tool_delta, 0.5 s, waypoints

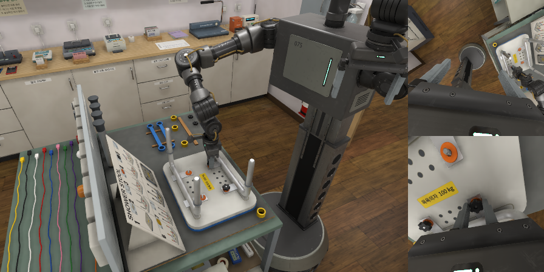R 23 811 859, 0 100 0, -21 0 98, 30. L 385 319 574, 0 100 0, -96 0 29, 110. Base. Camera 876, 0 61 79, 100 1 0

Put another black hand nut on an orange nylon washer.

R500499500500500555472 L500500500 B500500500
